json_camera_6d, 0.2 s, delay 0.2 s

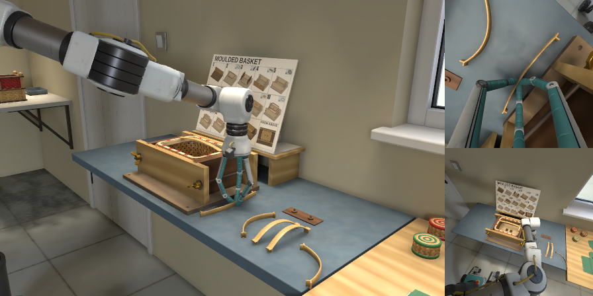R 39 155 1129, -1 96 28, -71 -20 68, 1, tips 0 -8 199, 4 4 199, -5 4 199. Base. Camera 483, 0 -96 -28
{"arm": {"position": [0.039, 0.155, 1.129], "rotation": [-0.709, 0.196, -0.677, -0.705, -0.205, 0.679], "gripper": 0.001, "thumb": [0.000, -0.008, 0.199], "index": [0.004, 0.004, 0.199], "middle": [-0.005, 0.004, 0.199]}, "base": [0.000, 0.000, 0.000]}

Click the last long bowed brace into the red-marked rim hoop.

{"arm": {"position": [0.040, 0.128, 1.113], "rotation": [-0.676, 0.253, -0.692, -0.736, -0.189, 0.650], "gripper": 0.000, "thumb": [0.000, 0.001, 0.196], "index": [-0.004, -0.004, 0.195], "middle": [0.002, -0.003, 0.196]}, "base": [0.000, 0.000, 0.000]}
